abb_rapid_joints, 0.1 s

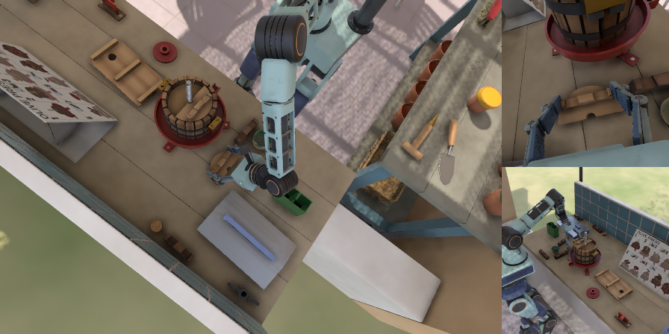R joints -11 68 32 82 111 -79 156, 533 113 40, 7 -65 -76, -99 -11 0, 99. Torso joints 393. Base. Camera 774 256 1019, -29 -6 -96, -67 73 16
MoveAbsJ [-11.0,68.4,31.7,82.0,111.3,-78.9,156.1], vmax, fine, tool0;
g_MoveTo 99.1;
Set_torso [392.7];
Set_base [0.0,0.0,0.0];

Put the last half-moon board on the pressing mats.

MoveAbsJ [-9.2,64.7,33.7,83.6,112.0,-81.0,154.4], vmax, fine, tool0;
g_MoveTo 87.6;
Set_base [-0.1,0.2,0.0];
